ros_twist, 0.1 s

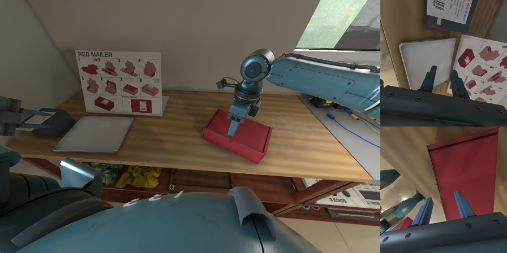R 450 -9 124, -1 1 -100, 98 -19 -1, 49. L 235 644 131, 66 2 -76, 75 13 65, 32. Base. Head 21 46. Camera 105 28 447, 65 25 -72, 35 -94 0

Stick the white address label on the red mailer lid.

right_twist: {linear: {x: 0.000, y: 0.000, z: 0.000}, angular: {x: 0.00, y: 0.00, z: 0.00}}
right_gripper: {position: 0.049}
left_twist: {linear: {x: -0.142, y: 0.200, z: 0.006}, angular: {x: 0.10, y: -0.25, z: 0.18}}
left_gripper: {position: 0.032}
cmd_vel: {linear: {x: 0.000, y: 0.000}, angular: {z: 0.00}}
head: {pan: 0.00, tilt: 0.00}
